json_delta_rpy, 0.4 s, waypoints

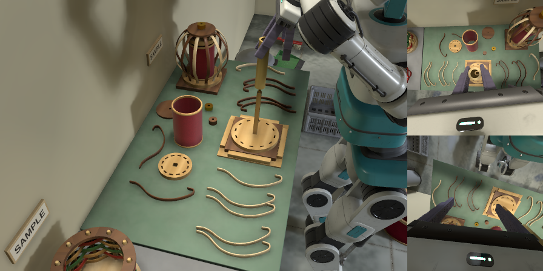R 300 -200 258, 0 1 -100, 0 100 1, 128. L 387 -1 354, 42 0 -91, 0 -100 0, 31. Base. Camera 412 1019 958, 10 -73 -68, -99 -13 -1

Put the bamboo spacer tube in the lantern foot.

{"right": {"position": {"x": 0.0, "y": 0.1, "z": 0.0}}, "left": {"position": {"x": -0.3, "y": 0.2, "z": -140.3}, "rotation": {"roll": -0.1, "pitch": 0.1, "yaw": 0.0}, "grip": 0.00}, "base": {"forward": -0.1, "left": 0.0, "turn_left": 0.0}}
